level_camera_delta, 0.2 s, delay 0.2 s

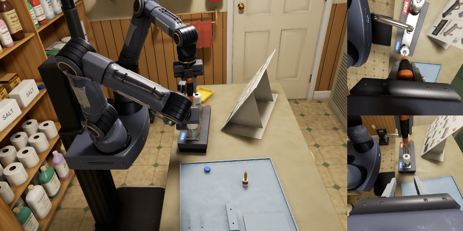R -20 584 810, 6 71 70, 100 0 -9, 48. L 9 574 1002, 0 100 0, 100 0 0, 29. Base. Camera 867, -6 57 82, 100 10 0

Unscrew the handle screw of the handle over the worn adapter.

R500500500 L498504502500387500471 B500500500
